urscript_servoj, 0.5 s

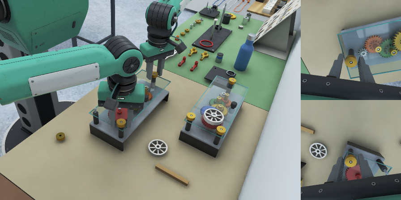R joints 93 43 -93 107 -88 89 -58, 561 -185 106, 0 -1 -100, -85 -53 1, 33. L joints 92 30 -91 110 92 -90 58, 514 71 105, 0 0 -100, -38 -92 -1, 33. Torso joints 504. Base. Camera 843 -570 605, -35 67 -65, 85 52 9
servoj([1.6319, 0.7465, -1.6157, 1.8638, -1.5309, 1.5599, -1.0172]) # right
rq_move(179) # right
servoj([1.6135, 0.5202, -1.5904, 1.9224, 1.5987, -1.5630, 1.0069]) # left
rq_move(177) # left
set_torso([0.504])
set_base([0.000, 0.000, 0.0000])

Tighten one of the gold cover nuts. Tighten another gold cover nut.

servoj([1.6178, 0.7482, -1.6042, 1.8663, -1.5407, 1.5613, -2.0816]) # right
servoj([1.6217, 0.5259, -1.6045, 1.9252, 1.6067, -1.5403, 2.0608]) # left
set_torso([0.506])
set_base([0.000, 0.000, -0.0002])
